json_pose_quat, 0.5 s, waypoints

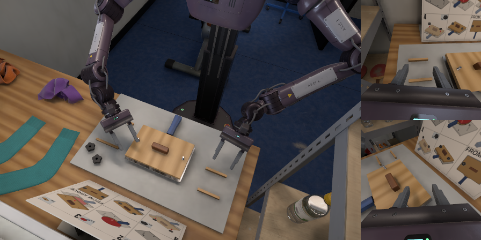R 612 -144 118, 44 68 -58, 85 -53 1, 55. L 534 212 127, 79 -13 -59, -16 -99 0, 60. Base. Camera 902 170 910, -50 -19 -84, -40 92 3
{"right": {"position": [0.612, -0.144, 0.118], "rotation": [0.216, -0.778, -0.432, -0.401], "gripper": 0.055}, "left": {"position": [0.534, 0.212, 0.127], "rotation": [0.038, 0.889, -0.072, 0.450], "gripper": 0.060}, "base": [0.000, 0.000, 0.000]}

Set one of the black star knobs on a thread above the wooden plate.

{"right": {"position": [0.662, -0.262, 0.095], "rotation": [0.092, -0.863, -0.177, -0.465]}}
